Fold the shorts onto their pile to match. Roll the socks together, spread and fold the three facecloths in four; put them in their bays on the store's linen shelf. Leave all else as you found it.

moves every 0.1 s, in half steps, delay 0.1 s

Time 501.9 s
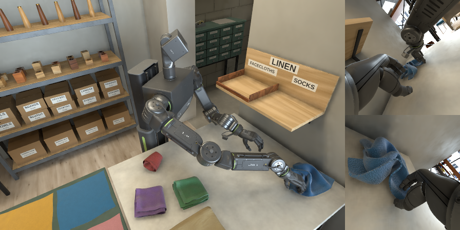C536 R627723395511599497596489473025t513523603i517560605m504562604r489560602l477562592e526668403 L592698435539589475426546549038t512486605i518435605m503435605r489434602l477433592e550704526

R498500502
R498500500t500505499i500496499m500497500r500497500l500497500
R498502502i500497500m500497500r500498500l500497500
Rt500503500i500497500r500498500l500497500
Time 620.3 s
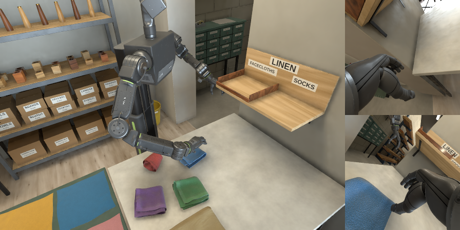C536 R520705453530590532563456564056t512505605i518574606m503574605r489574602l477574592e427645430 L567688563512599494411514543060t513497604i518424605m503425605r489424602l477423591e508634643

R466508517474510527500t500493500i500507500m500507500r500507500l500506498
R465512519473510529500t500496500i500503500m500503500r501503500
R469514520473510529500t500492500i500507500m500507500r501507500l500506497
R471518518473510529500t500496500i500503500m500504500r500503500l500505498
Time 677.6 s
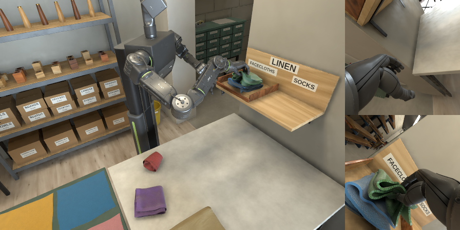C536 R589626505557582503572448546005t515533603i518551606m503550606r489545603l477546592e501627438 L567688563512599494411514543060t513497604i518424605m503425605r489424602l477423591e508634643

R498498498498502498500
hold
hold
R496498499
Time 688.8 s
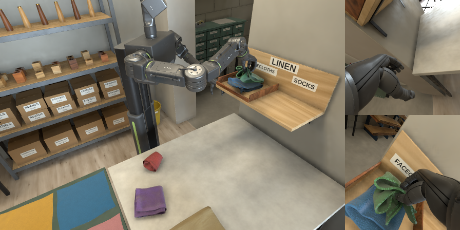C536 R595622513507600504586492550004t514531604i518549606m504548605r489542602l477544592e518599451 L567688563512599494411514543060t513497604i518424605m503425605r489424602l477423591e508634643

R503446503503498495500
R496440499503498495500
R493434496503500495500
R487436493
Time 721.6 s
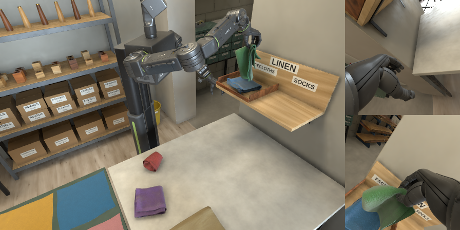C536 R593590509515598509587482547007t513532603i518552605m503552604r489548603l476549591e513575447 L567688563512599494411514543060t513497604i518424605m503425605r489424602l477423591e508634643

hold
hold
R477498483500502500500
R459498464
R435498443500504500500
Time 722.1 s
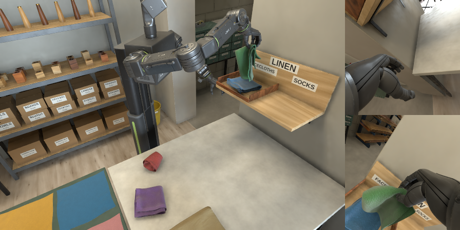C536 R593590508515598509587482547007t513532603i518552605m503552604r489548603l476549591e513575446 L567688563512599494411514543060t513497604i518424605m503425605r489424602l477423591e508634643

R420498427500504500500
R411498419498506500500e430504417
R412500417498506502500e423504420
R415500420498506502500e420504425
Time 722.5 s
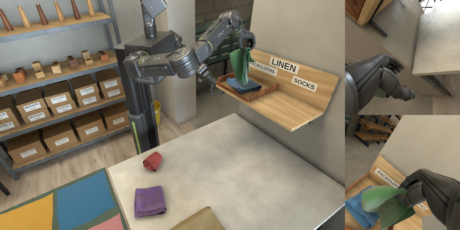C536 R581590497516598508588482544007t513532603i518552605m503552604r489548603l476549591e501576431 L567688563512599494411514543060t513497604i518424605m503425605r489424602l477423591e508634643

R419500421500506502500
R425498422500506502500
R431502423500506502500
R437512423500506502500
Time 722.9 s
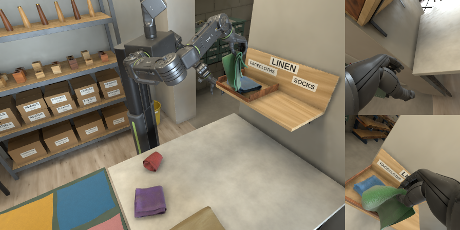C536 R568590484516598507589482541007t513532603i518552605m503552604r489548603l476549591e489577421 L567688563512599494411514543060t513497604i518424605m503425605r489424602l477423591e508634643

R444526420500506502500
R451546417500506500500
R455562416500506500500
R459578417500506500500e416544463
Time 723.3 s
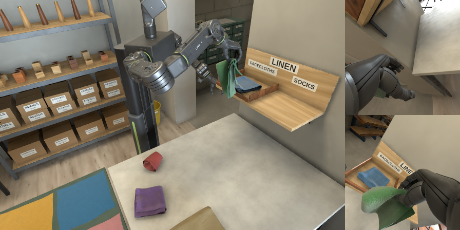C536 R560595471516598506591482538007t513532603i518552605m503552604r489548603l476549591e476583413 L567688563512599494411514543060t513497604i518424605m503425605r489424602l477423591e508634643

R460588422500506502500
R459598425500506502500
R458604431500506502500
R456606441500506500500
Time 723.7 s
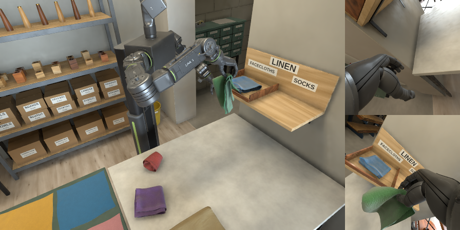C536 R554609459516599506592483535007t513532603i518552605m503552604r489548603l476549591e463591408 L567688563512599494411514543060t513497604i518424605m503425605r489424602l477423591e508634643

R453604451500508500500
R448600464498508500500
R444596475498508502500
R438594484500508502500
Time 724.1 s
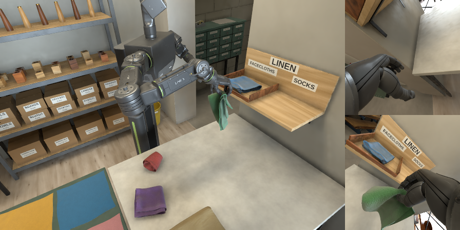C536 R548624451517598506593482532007t513532603i518552605m503552604r489548603l476549591e453596407 L567688563512599494411514543060t513497604i518424605m503425605r489424602l477423591e508634643

R435592488500508502500
R435592490500508502500
R433594489500508502500
R432594491499510504500
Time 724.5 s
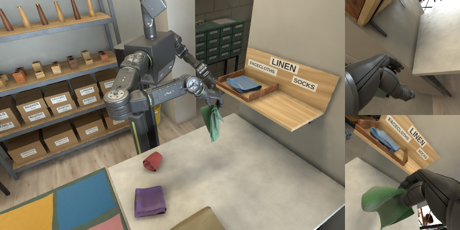C536 R537641448516599504595483527007t512532603i518552605m503552604r489548603l476549591e439600408 L567688563512599494411514543060t513497604i518424605m503425605r489424602l477423591e508634643

R430596493499510504500
R430594493499510504500
R429590495500508502500
R428586494500508502500
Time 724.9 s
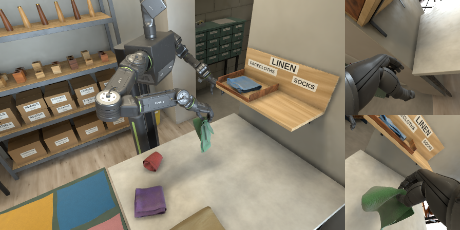C536 R526657447515599503596485522007t512532603i518552605m503552604r489548603l476549591e430601409 L567688563512599494411514543060t513497604i518424605m503425605r489424602l477423591e508634643

R427582496500508502500
R425578504499506504500
R423574516499504506500
R421568532
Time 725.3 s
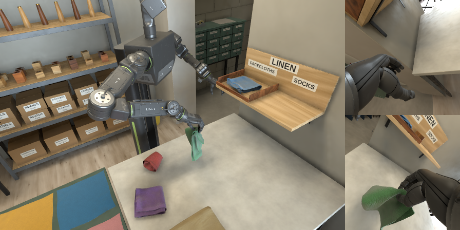C536 R515670446514599502597486518007t512532603i518552605m503552604r489548603l476549591e423601411 L567688563512599494411514543060t513497604i518424605m503425605r489424602l477423591e508634643

R419564544499500506500
R429552546
R444538539
R466522525
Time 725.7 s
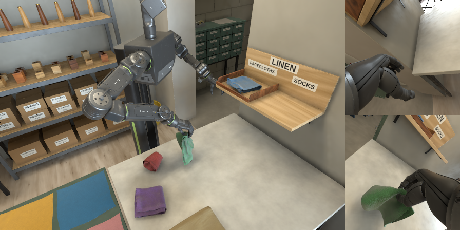C536 R503680452511599502598489518007t512532603i518552605m503552604r489548603l476549591e421601412 L567688563512599494411514543060t513497604i518424605m503425605r489424602l477423591e508634643

R482510515
R492502507500500502500
hold
hold
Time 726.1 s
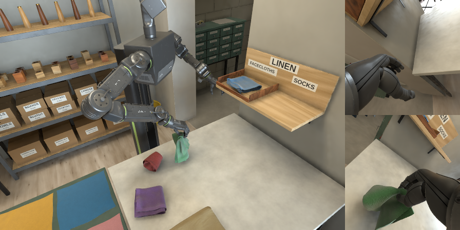C536 R500682454511599501598489518007t512532603i518552605m503552604r489548603l476549591e420601412 L567688563512599494411514543060t513497604i518424605m503425605r489424602l477423591e508634643

hold
hold
hold
hold
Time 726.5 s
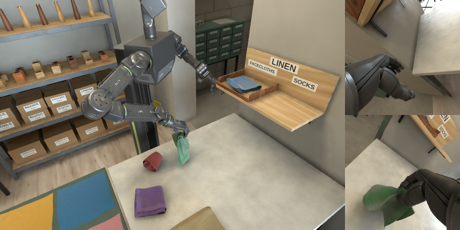C536 R499682455510599501598490518007t512532603i518551605m503552604r489548603l476549591e420601412 L567688563512599494411514543060t513497604i518424605m503425605r489424602l477423591e508634643

hold
hold
hold
hold
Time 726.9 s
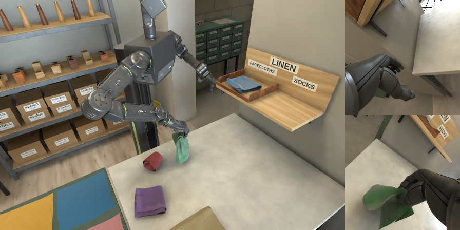C536 R499682455510599501598490518007t512532603i518551605m503552604r489548603l476549591e420601412 L567688563512599494411514543060t513497604i518424605m503425605r489424602l477423591e508634643

R500500500
R506508501
R514516503500500502500
R523526505
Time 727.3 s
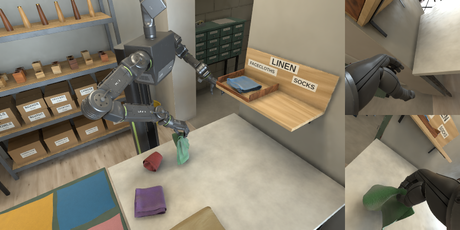C536 R500683454510599501598490518007t512532603i518551605m503552604r489548603l476549591e422602412 L567688563512599494411514543060t513497604i518424605m503425605r489424602l477423591e508634643

R531532507499498504500
R537534508499498506500e554536489
R541534509498500508500
R543532509498500508500t501507498
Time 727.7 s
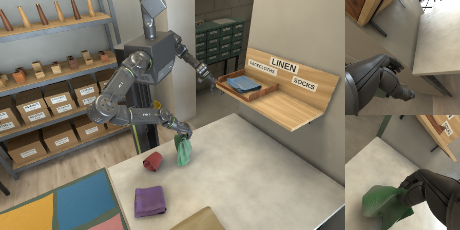C536 R505688455507600501598492518007t512532603i518551605m503552604r489548603l476549591e429608411 L567687563512599494411514543060t513497604i518424605m503425605r489424602l477423591e508634643

R543532509498500508500
R545530510498500510500
R545528510498500510500m500497500r500499500
R547526510498500510500
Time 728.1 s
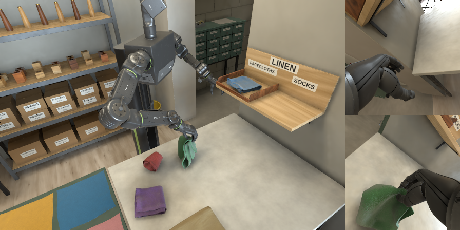C536 R512693457502600500598498518007t512532603i518551605m503552604r489548603l476549591e439614410 L567688563512599494411514543060t513497604i518424605m503425605r489424602l477423591e508634643

R547524510498500508500l500499500
R547524510498500508500i500495499
R547522508498500508500t501508497
R549522511498500510500i500495499r500499500
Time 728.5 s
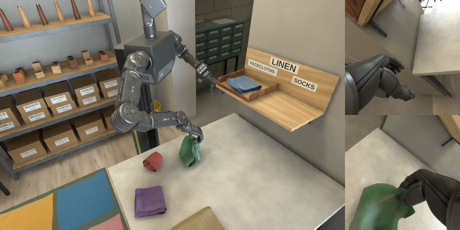C536 R519697458498600500598502518007t512532603i518551605m503551605r489547603l476549591e446617410 L567688563512599494411514543060t513497604i518424605m503425605r489424602l477423591e508634643

R549520509498500510500m500497499
R551520511498500510500e567514511
R549520511498500508500t501509497i499495498e567512513
R551520511498500508500
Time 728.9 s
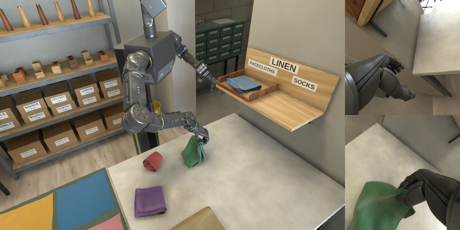C536 R528701460492600499598509518006t512531603i518550605m503550605r489547603l476548591e459621412 L567688563512599494411514543060t513497604i518424605m503425605r489424602l477423591e508634643

R549518509498500508500
R541514507i500495499
R532510505499500504500
R518506504
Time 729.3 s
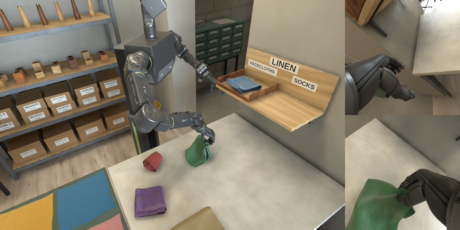C536 R535704461488599498597513519006t512531603i517550605m503550605r489547603l476548591e466622414 L567688563512599494411514543060t513497604i518424605m503425605r489424602l477423591e508634643

R507502504500500502500r500499500l500499500
hold
hold
hold
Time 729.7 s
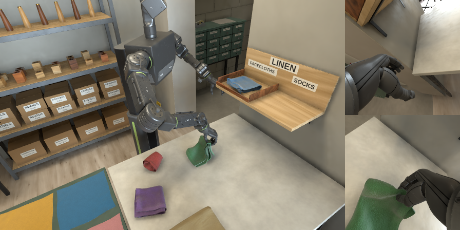C536 R537705461486599498597514518006t512531604i518550605m503550605r489546603l476547591e469623415 L567688563512599494411514543060t513497604i518424605m503425605r489424602l477423591e508634643

hold
hold
R500500502
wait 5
R502506500500500502500
R508512502499502506500
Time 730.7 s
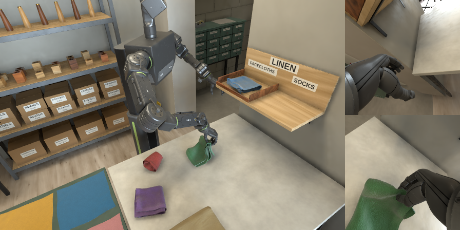C536 R537705462486599498597514518006t512531604i518550605m503550605r489546603l476547591e469623415 L567688563512599494411514543060t513497604i518424605m503425605r489424602l477423591e508634643

R514520501498502510500
R520522502497502514500
R526520504497500514500
R529516506497500512500
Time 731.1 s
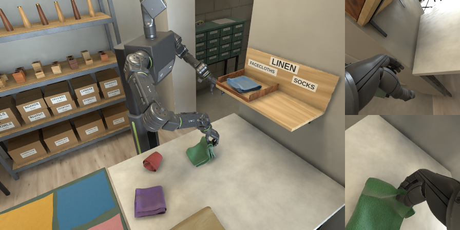C536 R540708462481598497597519517006t512531604i518550605m503550605r489546603l476547591e473624417 L567688563512599494411514543060t513497604i518424605m503425605r489424602l477423591e508634643

R531512507498500510500
R533510507498500508500
R535508508498500508500
R538508506498500508500
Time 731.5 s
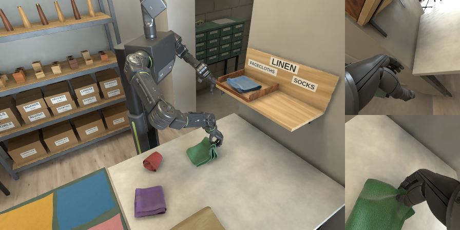C536 R545710463475597496595525517006t512531604i518550605m503550605r489546603l476547591e480625421 L567688563512599494411514543060t513497604i518424605m503425605r489424602l477423591e508634643

R538510506496500507500
R536512506496500507500
R533514507498500508500e543500530
R531512507498500508500
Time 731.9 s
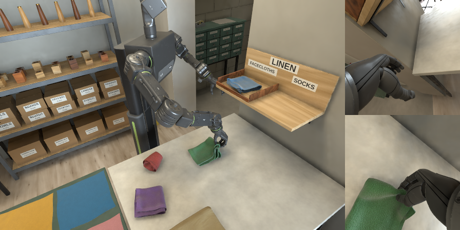C536 R551713464470595494594531517006t512531604i518550605m503550605r489546603l476547591e489626426 L567688563512599494411514543060t513497604i518424605m503425605r489424602l477423591e508634643

R527510506499500506500
R520508504499500506500
R512504503
hold
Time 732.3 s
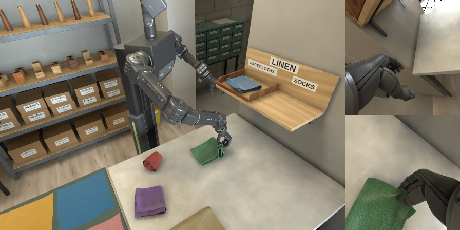C536 R555714465466594494592534517006t512531604i518550605m503550605r489546603l476547591e494626430 L567688563512599494411514543060t513497604i518424605m503425605r489424602l477423591e508634643

R500500500
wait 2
R500502500
R504506501500500502500
R510510502
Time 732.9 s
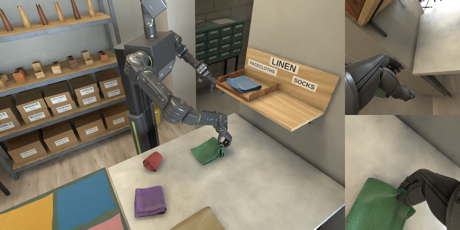C536 R556715465466594494592534517006t512531604i518550605m503550605r489546603l476547591e494626431 L567688563512599494411514543060t513497604i518424605m503425605r489424602l477423591e508634643

R514514503499500504500
R514516503499500504500
R514516503
R512518503
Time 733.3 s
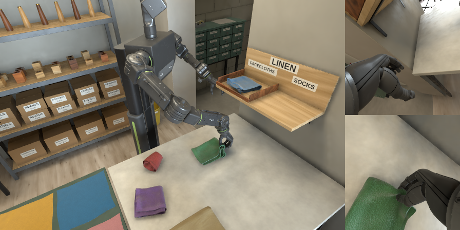C536 R558717465464593494592536517006t512531604i518550605m503550605r489546603l476547591e497628434 L567688563512599494411514543060t513497604i518424605m503425605r489424602l477423591e508634643

R512518501
R510516502
R506512499
R504506501
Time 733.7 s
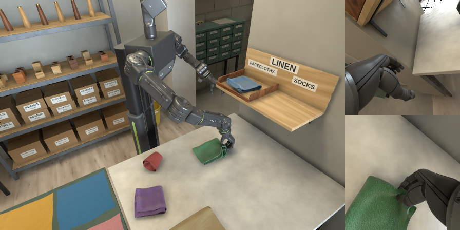C536 R560720466464593493591537516006t512531604i518550605m503550605r489546603l476547591e498630437 L567688563512599494411514543060t513497604i518424605m503425605r489424602l477423591e508634643

hold
hold
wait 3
R502498500500498498500t501508498i500496499m500499500r500501500l500501501
R508496502501498496500t501503499i500499499m501500500r500503500l500504501
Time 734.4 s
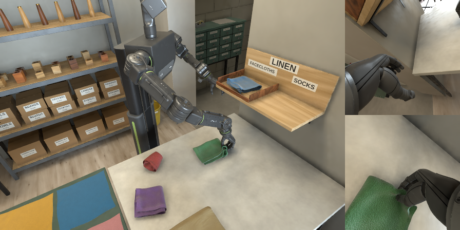C536 R561720466464593493592537517007t512531604i518550605m503550605r489546603l476547591e498630437 L567688563512599494411514543060t513497604i518424605m503425605r489424602l477423591e508634643

R514492503502500490500t500492500i500507500m500507500r500510500l500508500
R518486502503500486500t500495500i500502500m500503500r500507499l500506500
R520482502503500484500t500489500i500507500m500507500r501508499l500507500
R518478502503500484500t500494500i500503500m500503500l501505500
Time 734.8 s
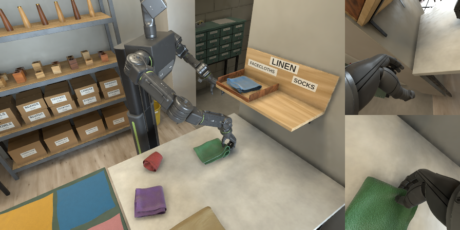C536 R563719466468595494593532517016t513525604i518554605m503555605r489554602l476555592e498630437 L567688563512599494411514543060t513497604i518424605m503425605r489424602l477423591e508634643

R512478503501500484500t500492500i500508500m500507500r500509500l500509500
R504478501501500484500t500498500i500503500m500502500r500504500l500504500
R500476500503500484500t500494500i500507500m500507500r500507500l500508500
R496476499503500484500t500497500i500502500m500503500r500502500l500503500
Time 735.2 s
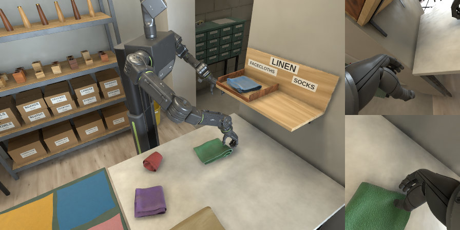C536 R566716467477597495596524518030t513518604i518561605m503560605r490561602l476562592e496629434 L567688563512599494411514543060t513497604i518424605m503425605r489424602l477423591e508634643

R494474501503500484500t500494500i500505500m500506500r500505500l500506500
R492472500503500484500t500497500i500502500m500502500r500502500l500502500e481488475
R490472498503500486500t500497500i500503500m500503500r500503500l500503500e479488475
R488470497503500486500r500502500
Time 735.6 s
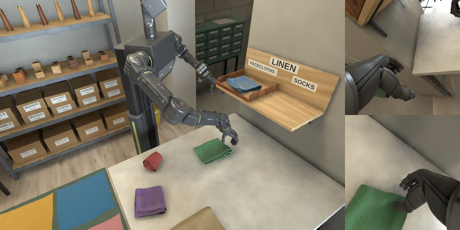C536 R566712467485599497597515518040t512513604i518565605m503566605r490566602l476568592e493627430 L567688563512599494411514543060t513497604i518424605m503425605r489424602l477423591e508634643

R484470497503500486500
R484468499503500486500
R482472496503500488500
R484478497502500490500
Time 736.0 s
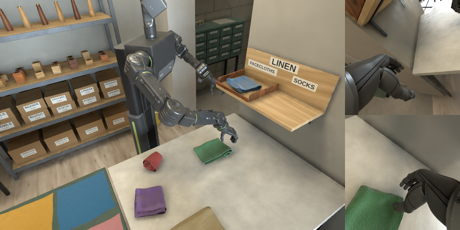C536 R564708466492600498598508518042t512512604i518567605m503567605r490567602l476569592e489627427 L567688563512599494411514543060t513497604i518424605m503425605r489424602l477423591e508634643

hold
hold
hold
hold
